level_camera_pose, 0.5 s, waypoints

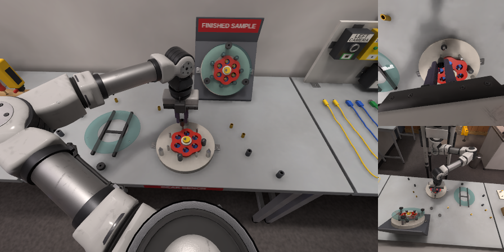R -25 465 417, 0 100 0, 100 0 -4, 17. Base. Head 3 50. Camera 548, 0 77 64, 100 0 0
R494616354500600500600500496017 B500500500 E500500

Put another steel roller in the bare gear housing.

R493617355500600500600500496000
